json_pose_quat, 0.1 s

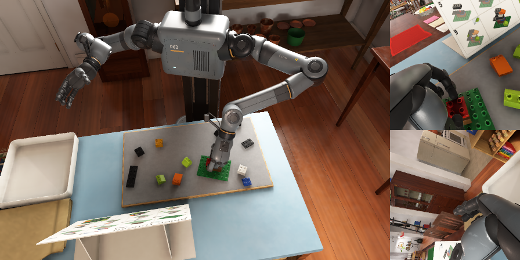R 490 -327 359, 88 44 15, 47 -78 -42, 96, tips 17 -13 122, 29 106 123, 6 107 125, -18 107 121. L 504 159 52, 0 -29 -96, -99 -13 4, 14, tips 18 -24 108, 26 -66 109, 6 -45 67, -13 -41 59. Base. Camera 1065 242 1029, -58 -15 -80, -21 98 -3
{"right": {"position": [0.490, -0.327, 0.359], "rotation": [0.332, -0.650, -0.009, -0.683], "gripper": 0.096, "thumb": [0.017, -0.013, 0.122], "index": [0.029, 0.106, 0.123], "middle": [0.006, 0.107, 0.125], "ring": [-0.018, 0.107, 0.121]}, "left": {"position": [0.504, 0.159, 0.052], "rotation": [0.111, 0.745, -0.651, 0.095], "gripper": 0.014, "thumb": [0.018, -0.024, 0.108], "index": [0.026, -0.066, 0.109], "middle": [0.006, -0.045, 0.067], "ring": [-0.013, -0.041, 0.059]}, "base": [0.000, 0.000, 0.000]}

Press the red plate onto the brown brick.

{"right": {"position": [0.490, -0.326, 0.359]}, "left": {"position": [0.505, 0.160, 0.047], "rotation": [0.116, 0.739, -0.657, 0.099], "gripper": 0.011, "thumb": [0.018, -0.026, 0.107], "index": [0.026, -0.062, 0.108], "ring": [-0.014, -0.041, 0.059]}}
